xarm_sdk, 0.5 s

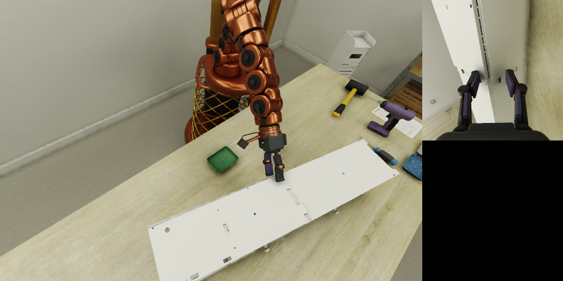R 739 173 901, 67 26 -69, -64 -26 -72, 49. Camera 1049 -35 1475, -59 -1 -81, -10 99 6
arm.set_servo_cartesian([739.3, 173.0, 901.1, -133.7, -0.2, -68.5])
arm.set_gripper_position(433)

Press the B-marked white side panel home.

arm.set_servo_cartesian([734.2, 171.6, 902.2, -133.9, -0.2, -68.4])
arm.set_gripper_position(424)
